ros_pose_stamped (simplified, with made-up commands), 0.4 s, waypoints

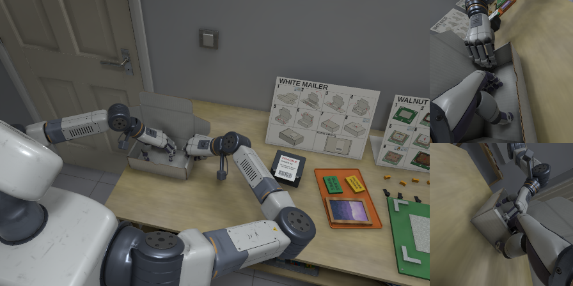R 572 -135 31, 34 28 -90, -10 96 26, 4, tips 16 39 123, 20 58 124, 4 58 124, -13 58 122, -28 61 110. L 549 -10 16, 1 0 -100, -33 94 -1, 70, tips 14 -4 124, 21 -89 125, 4 -89 125, -13 -90 122, -28 -92 108. Base. Camera -140 -375 894, 67 15 -72, 24 -97 2
right_pose: {position: {x: 0.5721, y: -0.1349, z: 0.0311}, orientation: {x: -0.026, y: 0.974, z: 0.140, w: 0.179}}
right_gripper: {position: 0.0035}
right_thumb: {thumb_x: 0.0160, thumb_y: 0.0392, thumb_z: 0.1225}
right_index: {index_x: 0.0205, index_y: 0.0575, index_z: 0.1242}
right_middle: {middle_x: 0.0036, middle_y: 0.0581, middle_z: 0.1243}
right_ring: {ring_x: -0.0127, ring_y: 0.0582, ring_z: 0.1217}
right_little: {little_x: -0.0283, little_y: 0.0607, little_z: 0.1096}
left_pose: {position: {x: 0.5494, y: -0.0097, z: 0.0162}, orientation: {x: -0.167, y: 0.986, z: -0.002, w: 0.003}}
left_gripper: {position: 0.0695}
left_thumb: {thumb_x: 0.0142, thumb_y: -0.0043, thumb_z: 0.1242}
left_index: {index_x: 0.0206, index_y: -0.0887, index_z: 0.1252}
left_middle: {middle_x: 0.0040, middle_y: -0.0889, middle_z: 0.1248}
left_ring: {ring_x: -0.0125, ring_y: -0.0898, ring_z: 0.1218}
left_little: {little_x: -0.0277, little_y: -0.0917, little_z: 0.1083}
base: {forward: 0.0000, left: 0.0000, turn_left: 0.000}

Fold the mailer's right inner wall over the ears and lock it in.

right_pose: {position: {x: 0.5743, y: -0.1340, z: 0.0235}, orientation: {x: -0.029, y: 0.947, z: 0.057, w: 0.314}}
right_gripper: {position: 0.0000}
right_thumb: {thumb_x: 0.0158, thumb_y: 0.0509, thumb_z: 0.1180}
right_index: {index_x: 0.0204, index_y: 0.0529, index_z: 0.1226}
right_middle: {middle_x: 0.0038, middle_y: 0.0551, middle_z: 0.1229}
right_ring: {ring_x: -0.0124, ring_y: 0.0546, ring_z: 0.1202}
right_little: {little_x: -0.0267, little_y: 0.0568, little_z: 0.1086}
left_pose: {position: {x: 0.5484, y: -0.0062, z: 0.0032}, orientation: {x: -0.167, y: 0.986, z: -0.001, w: -0.001}}
left_gripper: {position: 0.0687}
left_thumb: {thumb_x: 0.0153, thumb_y: -0.0051, thumb_z: 0.1240}
left_index: {index_x: 0.0206, index_y: -0.0891, index_z: 0.1252}
left_middle: {middle_x: 0.0045, middle_y: -0.0887, middle_z: 0.1254}
left_ring: {ring_x: -0.0125, ring_y: -0.0900, ring_z: 0.1218}
left_little: {little_x: -0.0277, little_y: -0.0918, little_z: 0.1080}
